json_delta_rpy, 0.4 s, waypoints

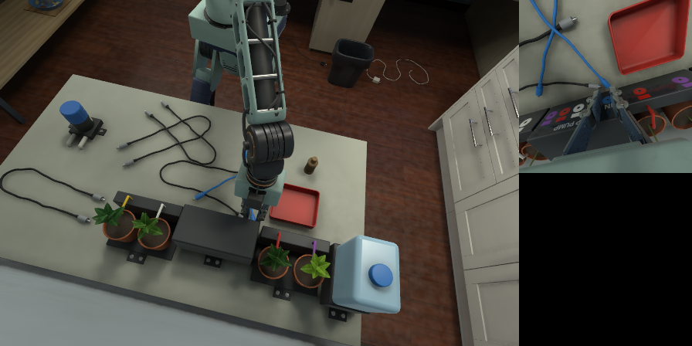R 588 328 63, 15 2 -99, -13 99 0, 20. Base. Camera 790 371 703, -45 -10 -89, -37 93 8

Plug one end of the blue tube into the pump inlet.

{"arm": {"position": {"x": -17.4, "y": -4.8, "z": -0.3}, "rotation": {"roll": 0.0, "pitch": -0.1, "yaw": -0.1}}}
